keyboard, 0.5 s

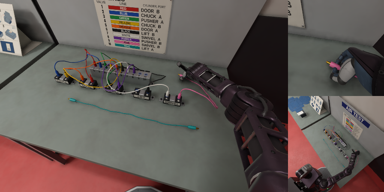R 221 533 588, -34 90 28, 62 -1 78, 3, tips 14 27 89, 16 47 90, 6 37 59, -8 34 53, -17 33 48. Base. Head 0 50. Camera 531, 0 77 64, 100 0 0

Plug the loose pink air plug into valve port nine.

> r8 x3 index 0 -1 0 middle 0 0 -4 ring 0 0 -4 little 0 1 -3
